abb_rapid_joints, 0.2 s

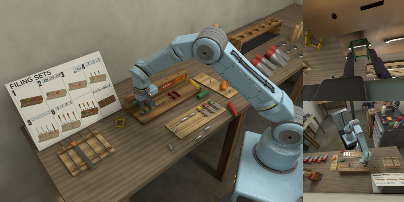R joints -2 46 -7 85 -9 57 4, 649 -24 66, 0 0 -100, -45 -89 0, 34. Torso joints 478. Camera 260 765 819, 31 -71 -63, -92 -39 -1
MoveAbsJ [-1.6,46.3,-6.5,84.9,-8.9,57.2,4.4], vmax, fine, tool0;
g_MoveTo 34.4;
Set_torso [477.9];

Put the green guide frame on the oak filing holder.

MoveAbsJ [-1.6,46.5,-6.5,85.0,-8.8,56.9,4.5], vmax, fine, tool0;
g_MoveTo 0.0;
